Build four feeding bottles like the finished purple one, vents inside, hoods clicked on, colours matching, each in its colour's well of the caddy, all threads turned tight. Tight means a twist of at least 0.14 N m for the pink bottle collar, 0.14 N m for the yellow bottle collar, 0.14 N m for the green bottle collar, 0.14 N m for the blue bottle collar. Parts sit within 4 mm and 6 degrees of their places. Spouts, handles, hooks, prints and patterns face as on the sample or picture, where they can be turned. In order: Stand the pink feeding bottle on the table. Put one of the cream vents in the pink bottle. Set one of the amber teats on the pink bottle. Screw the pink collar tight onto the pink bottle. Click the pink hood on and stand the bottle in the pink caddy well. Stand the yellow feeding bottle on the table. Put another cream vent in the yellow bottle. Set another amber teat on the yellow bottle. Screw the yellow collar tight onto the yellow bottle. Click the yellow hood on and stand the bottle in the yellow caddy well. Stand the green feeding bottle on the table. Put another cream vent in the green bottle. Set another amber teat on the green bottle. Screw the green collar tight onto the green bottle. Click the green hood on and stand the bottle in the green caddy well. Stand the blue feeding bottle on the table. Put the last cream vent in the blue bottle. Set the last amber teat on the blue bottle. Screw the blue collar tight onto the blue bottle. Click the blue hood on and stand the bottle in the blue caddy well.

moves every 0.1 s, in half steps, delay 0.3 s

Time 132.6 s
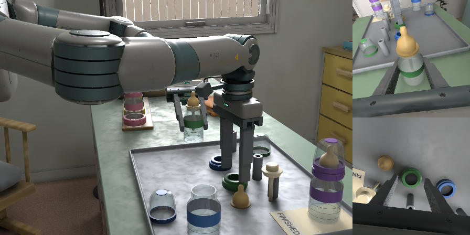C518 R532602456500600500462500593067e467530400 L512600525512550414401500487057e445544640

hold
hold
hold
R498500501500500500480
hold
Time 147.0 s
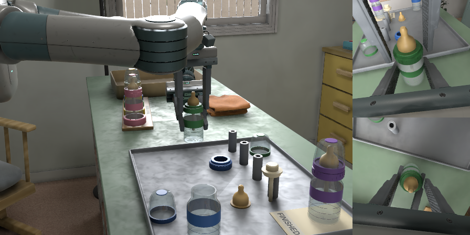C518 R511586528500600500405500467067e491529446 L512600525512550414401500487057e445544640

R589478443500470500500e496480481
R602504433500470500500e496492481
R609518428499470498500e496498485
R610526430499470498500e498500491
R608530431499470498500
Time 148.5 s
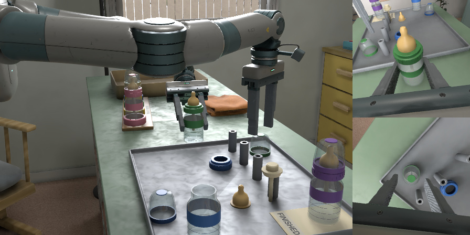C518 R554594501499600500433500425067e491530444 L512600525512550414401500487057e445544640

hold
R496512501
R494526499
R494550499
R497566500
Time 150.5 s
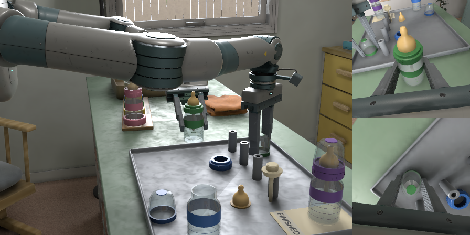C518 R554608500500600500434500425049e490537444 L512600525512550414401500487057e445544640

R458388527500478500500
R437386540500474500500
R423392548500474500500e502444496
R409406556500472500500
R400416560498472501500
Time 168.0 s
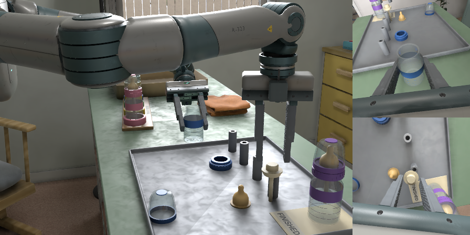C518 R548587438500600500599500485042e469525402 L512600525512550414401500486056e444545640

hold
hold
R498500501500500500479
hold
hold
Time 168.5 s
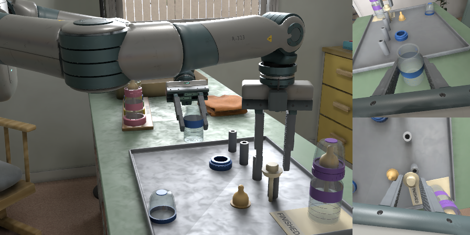C518 R548591438500600500599500485042e469526402 L512600525512550414401500486056e444545640

hold
R498494501
R498468501500496500500
R497434502500492500500
R495400506500486500500
R489382516500484500500e511448514
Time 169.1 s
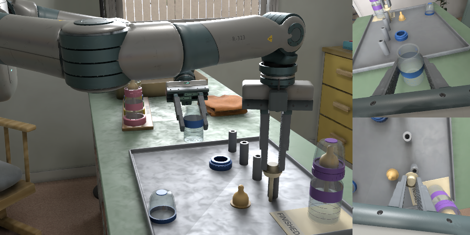C518 R548590437500600500599500485023e469526402 L512600525512550414401500486056e444545640

R480384543500482500500
R468402574500480500500
R457432603498480501500
R449460619498480501500
R445480629500480500500
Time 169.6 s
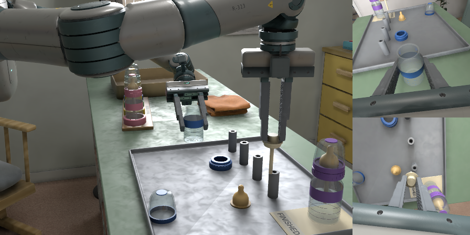C518 R547573440500600500600500493023e470519403 L512600525512550414401500486056e444545640

R442492632500480500500e529490541
R443496633500480500500e531486547
R443496633500482500500
R443498633501482502500
R443498633501482502500
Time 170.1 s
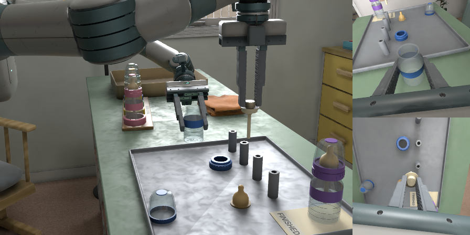C518 R538564462500600500600500507023e474516409 L512600525512550414401500486056e444546640

R443498633501480502500
R443498633501480502500
R443500633500480500500e539490585
R443500633500480500500e537488589
R443498633500480500500e536484598
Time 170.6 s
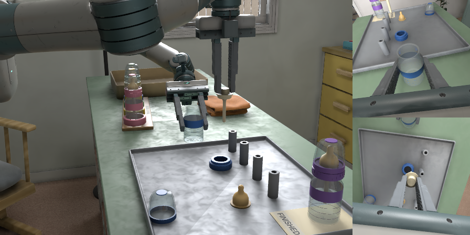C518 R527563489500600499598500520023e481515420 L512600525512550414401500486056e444546640

R443500631501482502500
R448504620501484502500
R456510601500486500500
R471510567502490499500
R482506536
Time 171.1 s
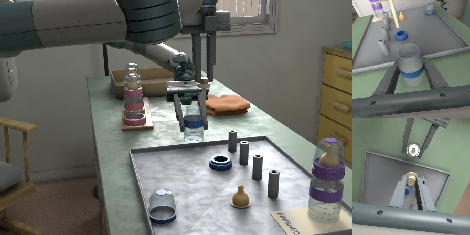C518 R517563515500600499594500533023e488513437 L512600525512550414401500486056e444545640

hold
hold
hold
hold
hold
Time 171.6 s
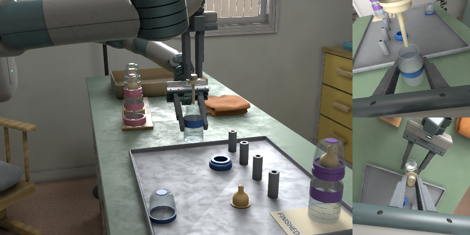C518 R511564529500600500592500539023e491513448 L512600525512550414401500486056e444545640

hold
R499502498
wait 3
R497536502
R497572502
R497598502
R498600501e502544499
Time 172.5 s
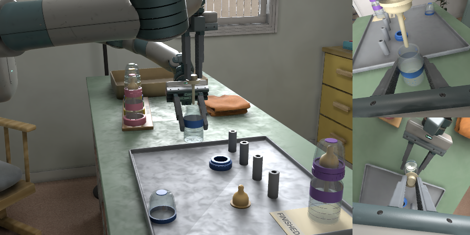C518 R511564528500600500592500539023e491514447 L512600525512550414401500486056e444545640

R497578500e500534500 Le503490498
R496556501
R496530501
R497520502500500500519
hold
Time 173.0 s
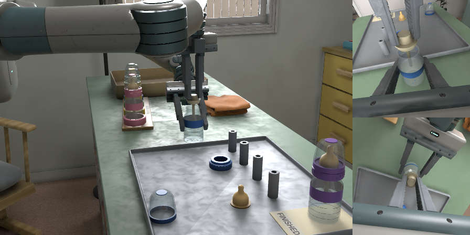C518 R511580529500600500592500539023e492522447 L512600525512550414401500486056e444545640

R498504501
hold
R498496497
R502472483500494500500
R507448462500488500488
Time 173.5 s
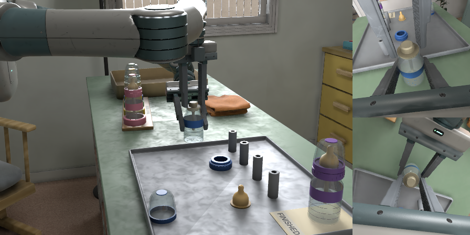C518 R511584529500600500592500539042e492524446 L512600525512550414401500486056e444544640

R516444425500482500500
R522458390500480500500
R527484367500478500500
R530504357500476500500e457502390
R530522354500476500500e452504393
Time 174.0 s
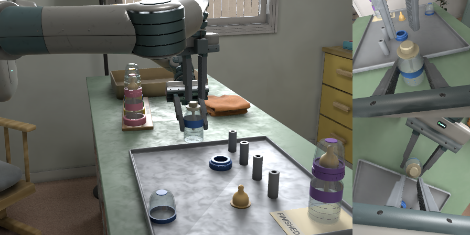C518 R513577522500600500589500545030e490521442 L512600525512550414401500486056e445544640

R530530354498474501500
R530536354500476500500
R532538356499476498500
R530542357499476498500
R530542357497474500500e446510425
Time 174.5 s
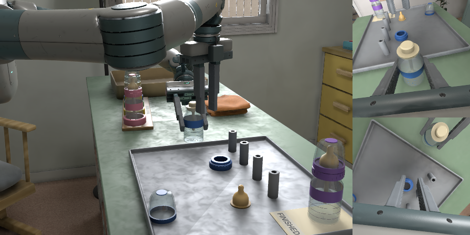C518 R519579493500600500581500559030e481522420 L512600525512550414401500486056e445545640

R530542357497474500500
R530542357500474500500
R530542357500476500500
R530542360499476498500
R526542372499478498500
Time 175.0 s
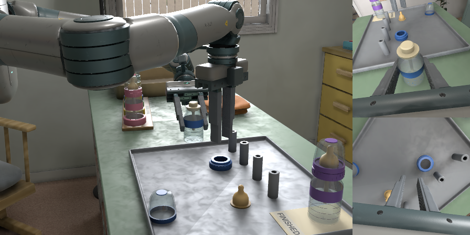C518 R526587465500600500569500572030e470525403 L512600525512550414401500486056e445545640

R522542393499480498500e472504473
R514530429
R507516462
hold
R498502497
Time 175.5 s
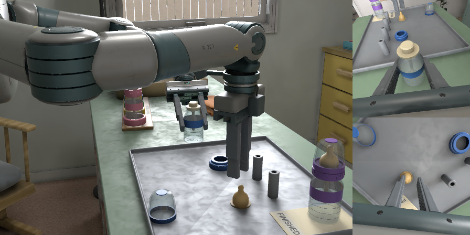C518 R531595439500600500557500582030e460528393 L512600525512550414401500486056e444545640

hold
hold
R498518501
R500534500
R500538500
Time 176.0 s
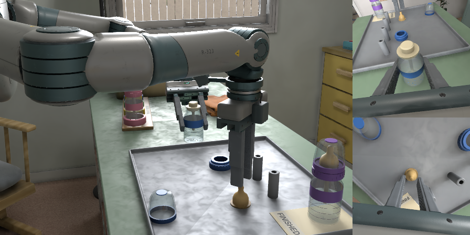C518 R532597436500600500556500583030e459528391 L512600525512550414401500486056e444545640

R497528500
hold
hold
hold
R498500501500500500480
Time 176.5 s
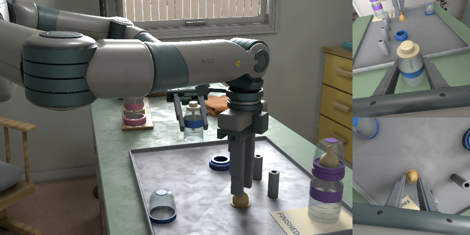C518 R532602435500600500556500583030e459530391 L512600525512550414401500486056e444545640

hold
hold
hold
R498496507
R492480529500494500500
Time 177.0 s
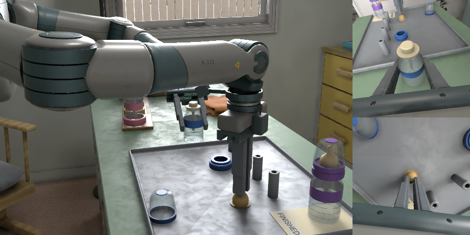C518 R532602435500600500556500583010e459530391 L512600525512550414401500486056e444545640

R485460556500490500500
R479448591500484500500
R472444616499480498500
R467446633500478500500e550480550
R465448639500476500500
R464448642500476500500
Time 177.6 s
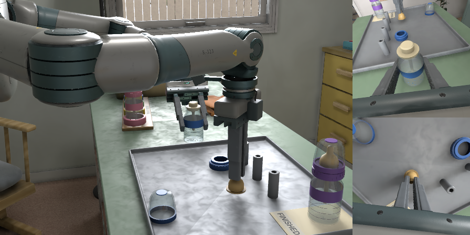C518 R530596445500600500551500586010e461529393 L512600525512550414401500486056e444545640

R464450642500476500500
R464450642500476500500
R464450642500476500500
R464450642501476502500e560474593
R464450642501476502500e560470603
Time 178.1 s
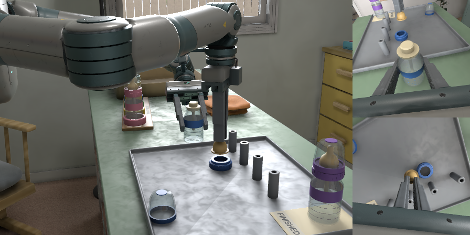C518 R524586472501600500536500593010e470526404 L512600525512550414401500486056e445545640

R464450642500478500500e558468609
R464450642500478500500e553466613
R464454645500476500500
R466460641500476500500
R468484627500478500500
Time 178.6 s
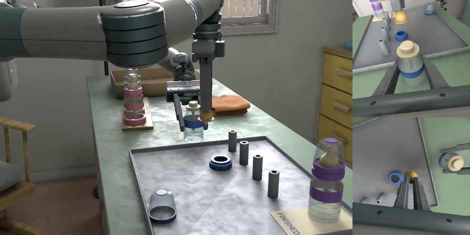C518 R518576501500600499521500598010e482521421 L512600525512550414401500486056e444544640

R472504606500482500500
R480512570
hold
R495504514
R497502502503500500500
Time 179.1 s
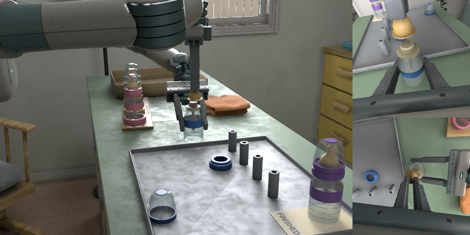C518 R512571526500600499506501600010e491517444 L512600525512550414401500486056e445544640

R498502501
hold
R497506500
R497516500
R497524500
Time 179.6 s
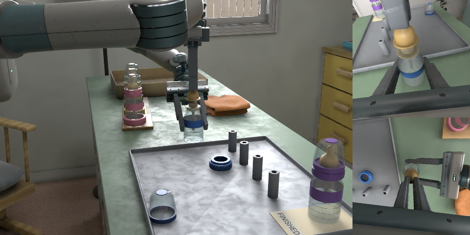C518 R511572529500600500505500600010e492518447 L512600525512550414401500486056e444544640

R497528500
R498524501
R498516501
R498510501
hold
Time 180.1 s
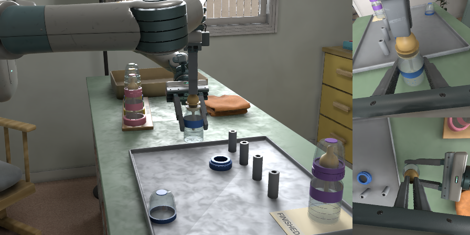C518 R511575529500600500505500600010e492520447 L512600525512550414401500486056e444544640

R497504500500500500520
hold
hold
hold
R497482500499496498500
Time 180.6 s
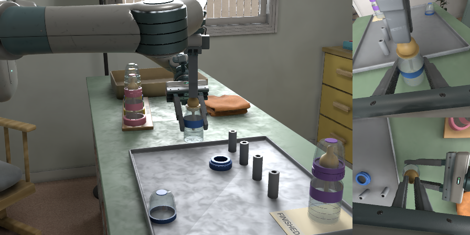C518 R511577529500600500505500600029e492521447 L512600525512550414401500486056e444544640

R497450500499490498500
R504432479500482500537
R518442444500476500500e488462461
R529476406500474500500
R535512381500472500500
R537540369500472500500
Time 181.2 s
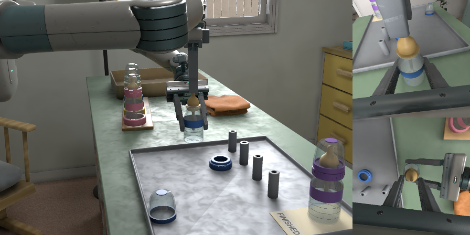C518 R511571528500600500500500600051e492518447 L512600525512550414401500486056e445544640

R540554367500470500500
R540562370500470500500
R539572375500470500500
R533588387499470498500e461532425
R528606401497470500500
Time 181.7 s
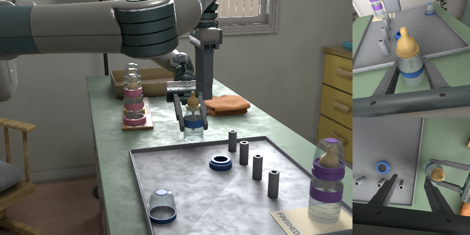C518 R518572507500600500481500598067e486520429 L512600525512550414401500486056e444544640

R521616424497472500500
R513616450499476498500
R508594474499482498500
R502558489
R500526497500494500500
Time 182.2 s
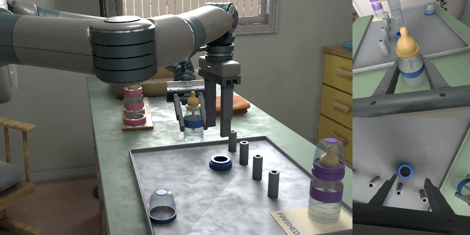C518 R525590485500600500462500592067e478528414 L512600525512550414401500486056e445545640

hold
hold
hold
R497524502
R497542502
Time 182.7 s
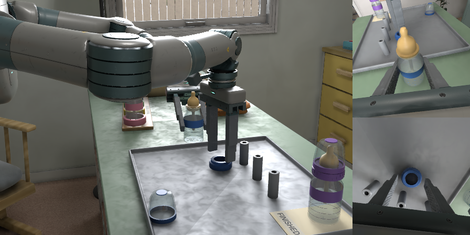C518 R526602481500600500454500589067e476533412 L512600525512550414401500486056e445545640

R496546501
R498532501
hold
R498506501
hold
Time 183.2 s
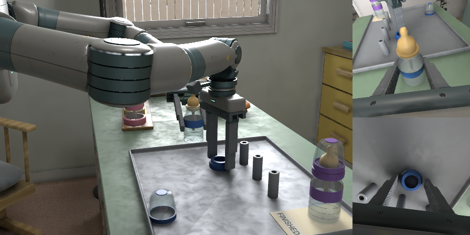C518 R526608481500600500454500589067e476535412 L512600525512550414401500486056e445545640

R497500502502500499480
hold
hold
hold
R498496501
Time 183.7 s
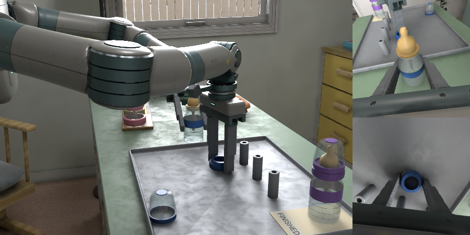C518 R526609481500600500454500589055e476536412 L512600525512550414401500486056e445545640

R496472508499496498500
R492444519499488498500
R484416542499482498500
R477404562498476501500
R471402582498474501500
R467406593498472501500e538454564
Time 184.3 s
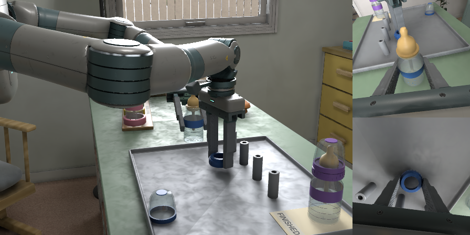C518 R526607482500600500453500588055e476535412 L512600525512550414401500486056e445545640

R466412601500472500500e540454573
R466416604500472500500e539452578 Le500498500
R464418605500472500500e538450587
R462418606500472500500
R462418606500472500500
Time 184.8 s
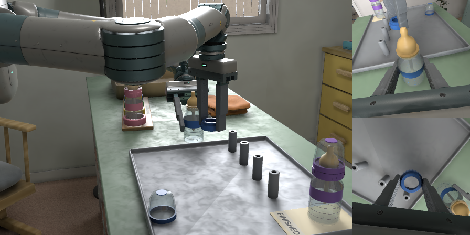C518 R521587497501600500437501578055e482527422 L512600525512550414401500486056e445545640

R464426605501472502500
R467464595501472502500
R471510582500472500500
R481554554500474500500
R489574528500478500500
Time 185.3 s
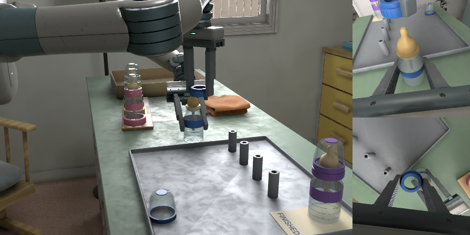C518 R515572516501600500425501566055e489518438 L512600525512550414401500486056e445545640

R494562512
hold
hold
hold
R497502500
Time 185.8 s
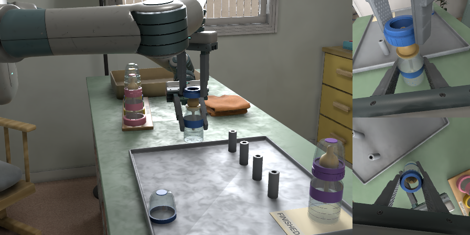C518 R511577529500600500414500551055e492522447 L512600525512550414401500486056e445545640

hold
R497510500
R498524501
R498532501
R498530501
R497522500
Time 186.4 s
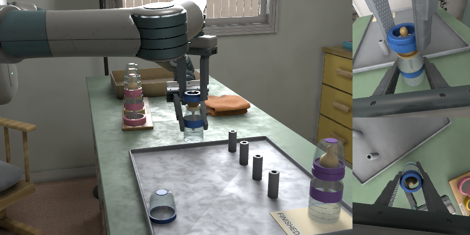C518 R511579529500600500413500550055e492524447 L512600525512550414401500486056e445545640

R497514500
hold
hold
R499508498
R499512498
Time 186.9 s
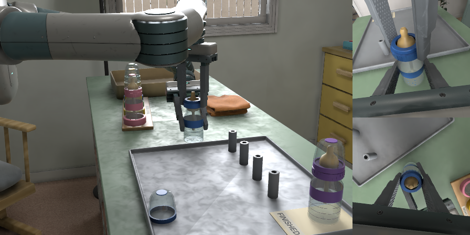C518 R511584529500600500413500550055e492526447 L512600525512550414401500486056e445545640

hold
hold
hold
hold
hold
R497504500e500494500
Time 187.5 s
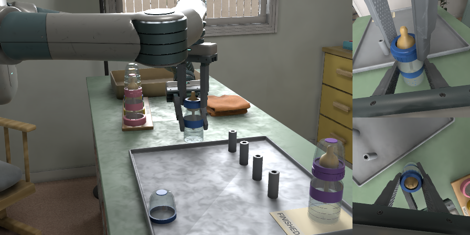C518 R511584529500600500413501550055e492526447 L512600525512550414401500486056e445545640

R497500500e500492500
Re501488502
hold
R497502500
R497504500
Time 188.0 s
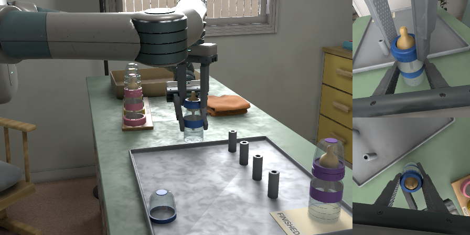C518 R511584529500600500413500550055e492526447 L512600525512550414401500486056e445545640

R497506500
R497508500
hold
hold
R497504500
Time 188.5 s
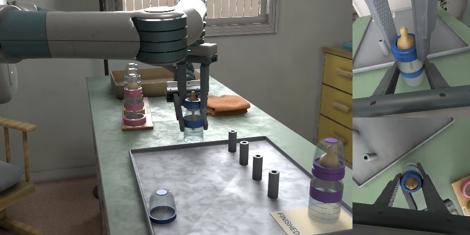C518 R511584529500600500413500550055e492525447 L512600525512550414401500486056e445545640

R497500500
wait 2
R497502500
R498504501
R498506501
R498508501
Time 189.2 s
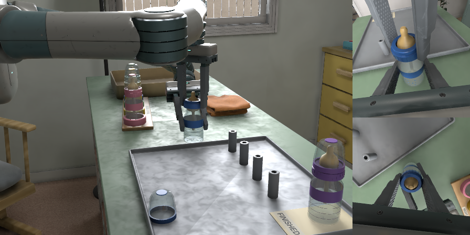C518 R511584529500600500413500550055e492525446 L512600525512550414401500486056e445545640

hold
hold
R498494501
R497480502
R497474502
R497474502
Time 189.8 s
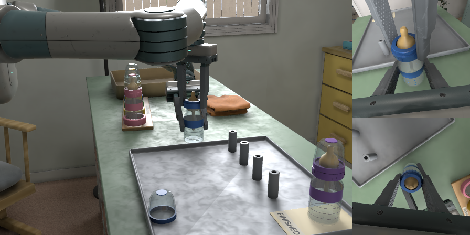C518 R511584529500600500414500550055e492525447 L512600525512550414401500486056e445545640

R497484500
hold
hold
hold
hold
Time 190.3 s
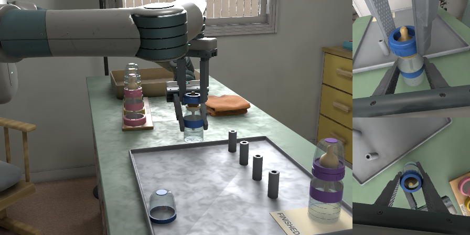C518 R511580529500600500413500550055e492524447 L512600525512550414401500486056e445545640

R498498501506500495500
R498494501511500492500
hold
R497496500508500497500
hold
hold
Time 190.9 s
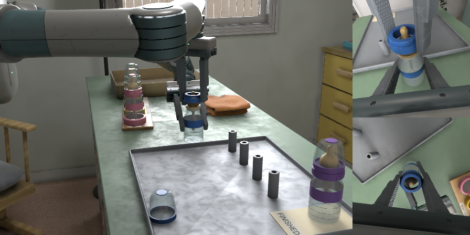C518 R511580529503600503413501550055e491524445 L512600525512550414401500486056e445545640

hold
R497514500
R499526498
R499532498
R499526498
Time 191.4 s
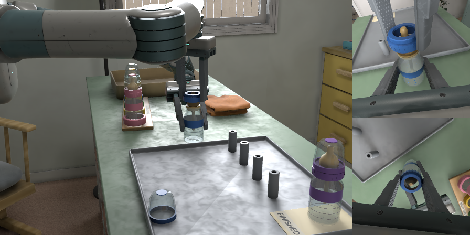C518 R511579529503600506413500550055e491524443 L512600525512550414401500486056e445545640

R497518500
R497512500
R497508502
R498508501
hold
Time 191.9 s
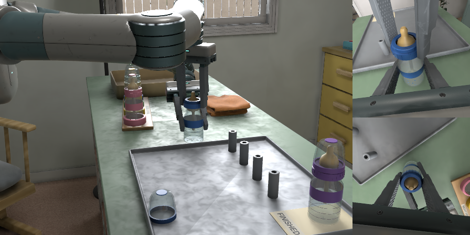C518 R511584529503600506413500550055e491527442 L512600525512550414401500486056e445545640

hold
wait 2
R497504500
R497508500
hold
R498504501499500498512
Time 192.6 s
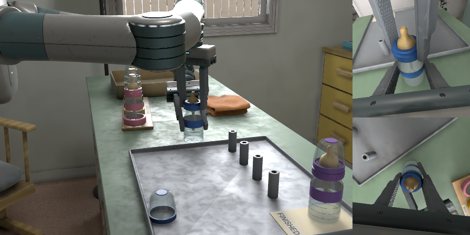C518 R511585529503600506413500550055e491527442 L512600525512550414401500486056e445545640

R498502501
hold
R498500501500500500500
hold
R497500500495500504500
